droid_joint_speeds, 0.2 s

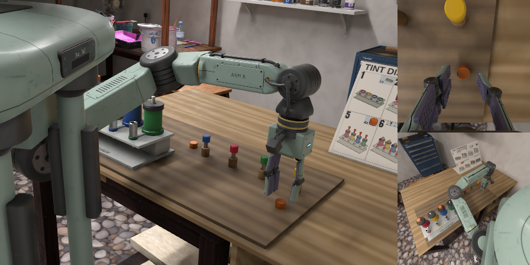R joints 35 111 86 89 -111 -94 -91, 296 -532 55, 0 0 -100, -57 -82 0, 44. Torso joints 596. Base. Camera -534 -393 498, 93 6 -36, 9 -99 6

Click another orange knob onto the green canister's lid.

[-0.02, -0.11, 0.07, 0.10, 0.11, 0.10, -0.04, 0.63, 0.000, 0.000, 0.000, 0.00]
